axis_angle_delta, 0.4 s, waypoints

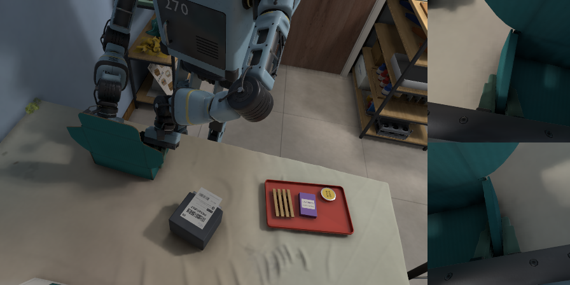R 481 -113 25, 57 14 -81, 25 -97 1, 12. L 425 90 22, 53 13 -84, 25 -97 0, 10. Base. Camera 866 505 863, -58 -28 -77, -50 86 7

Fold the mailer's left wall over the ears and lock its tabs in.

right position: 0.1 -0.1 -0.6; rotation: 0.48 -0.76 0.44 1.2
left position: 0.0 -0.3 -1.7; rotation: 0.27 -0.95 -0.16 3.7; gripper: 0.9
base: 0.0 0.0 0.0
